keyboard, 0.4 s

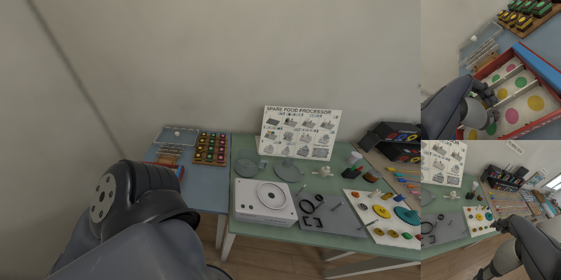R 489 307 78, 0 100 0, 81 0 59, 96, tips 15 -12 123, 21 106 124, 4 106 125, -13 107 122, -28 104 102. L -295 627 393, 1 100 3, -10 3 -99, 14, tips 15 -33 125, 24 -62 125, 7 -61 125, -10 -41 64, -21 -39 59. Base. Head 54 41. Camera 659, 0 66 75, 100 0 0

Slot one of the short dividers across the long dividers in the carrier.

L> d1 r26 w5 ring 0 1 1
